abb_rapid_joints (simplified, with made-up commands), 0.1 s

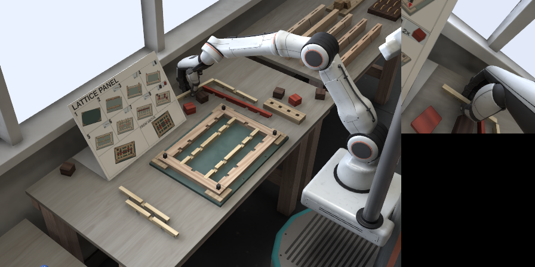R joints -6 32 82 -30 37 21, 806 57 13, 1 -1 -100, 98 -19 1, 17, tips 22 47 177, 34 84 178, 9 87 178, -14 57 94, -30 56 84. Torso joints 324. Base. Camera -312 1368 1318, 47 -58 -67, -78 -63 0
MoveAbsJ [-5.9,31.7,81.9,-29.8,36.9,21.0], v10, fine, tool0;
g_MoveTo 16.7;
Set_thumb [21.6,47.4,176.6];
Set_index [33.9,84.3,178.5];
Set_middle [8.6,86.6,178.4];
Set_ring [-13.7,56.9,93.8];
Set_little [-30.4,55.7,84.5];
Set_torso [323.8];
Set_base [0.0,0.0,0.0];

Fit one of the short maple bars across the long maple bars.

g_MoveTo 8.5;
Set_thumb [21.6,51.3,176.6];
Set_index [33.9,78.5,178.5];
Set_middle [8.6,80.6,178.3];
Set_ring [-13.7,56.9,93.9];
Set_little [-29.9,55.9,84.6];
Set_base [0.0,0.1,0.0];
